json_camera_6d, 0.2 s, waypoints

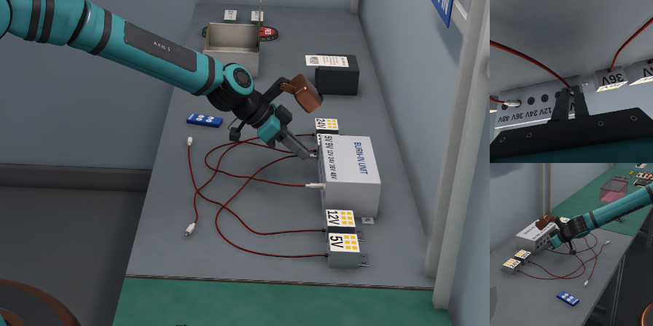R 129 -24 1809, 73 61 31, 2 -47 88, 11. Camera 1684, 3 -88 -48
{"arm": {"position": [0.129, -0.024, 1.809], "rotation": [-0.688, 0.633, 0.356, 0.020, -0.473, 0.881], "gripper": 0.011}}

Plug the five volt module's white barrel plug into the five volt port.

{"arm": {"position": [0.142, -0.024, 1.810], "rotation": [-0.687, 0.633, 0.357, 0.020, -0.474, 0.880], "gripper": 0.000}}
